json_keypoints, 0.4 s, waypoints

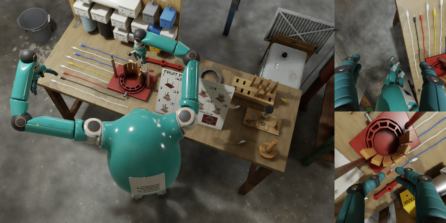R 527 -48 190, 4 4 -100, 88 47 6, 21, tips 0 -20 145, 12 19 146, -12 19 146. L 361 469 315, 1 0 -100, 64 -77 1, 126, tips 0 75 145, 12 -74 147, -12 -74 147. Base. Camera -593 0 1771, 43 -9 -90, -15 -99 3
{"right": {"points": [521.6, -53.2, 310.3, 508.3, -57.8, 189.3, 544.9, -38.5, 191.7], "thumb": [0.0, -19.6, 145.0], "index": [11.5, 18.7, 146.5], "middle": [-11.5, 19.0, 146.0]}, "left": {"points": [359.4, 469.6, 435.0, 407.8, 413.3, 315.7, 314.0, 525.2, 314.2], "thumb": [0.0, 75.1, 145.4], "index": [11.5, -74.0, 146.6], "middle": [-11.5, -74.0, 146.6]}, "base": [0.0, 0.0, 0.000]}

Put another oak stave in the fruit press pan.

{"right": {"points": [495.9, -233.0, 315.2, 479.3, -212.6, 196.3, 521.1, -211.9, 198.0], "thumb": [0.0, -19.1, 145.0], "index": [11.5, 18.8, 146.4], "middle": [-11.5, 18.7, 146.0]}, "left": {"points": [359.3, 469.6, 435.0, 407.8, 413.4, 315.7, 313.9, 525.3, 314.3]}, "base": [0.0, 0.1, 0.000]}
